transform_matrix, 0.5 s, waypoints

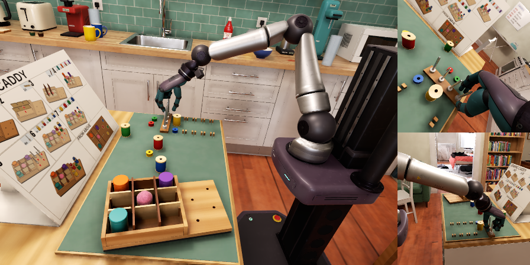R 548 -220 900, 2 0 -100, 99 14 2, 25, tips 15 26 125, 24 66 125, 7 66 126, -10 40 66, -21 39 59. Base. Camera 551 626 1310, -13 -84 -52, -99 10 10
matrix: -0.140 0.990 0.022 0.548 0.990 0.140 0.005 -0.220 0.002 0.022 -1.000 0.900; gripper: 0.025; thumb: 0.015 0.026 0.125; index: 0.024 0.066 0.125; middle: 0.007 0.066 0.126; ring: -0.010 0.040 0.066; little: -0.021 0.039 0.059
base: 0.000 0.000 0.000

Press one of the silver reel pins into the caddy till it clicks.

matrix: -0.140 0.990 0.027 0.548 0.990 0.140 0.002 -0.220 -0.002 0.027 -1.000 0.884; gripper: 0.022; thumb: 0.015 0.028 0.125; index: 0.024 0.065 0.126; middle: 0.006 0.066 0.126; ring: -0.010 0.041 0.066; little: -0.021 0.039 0.060
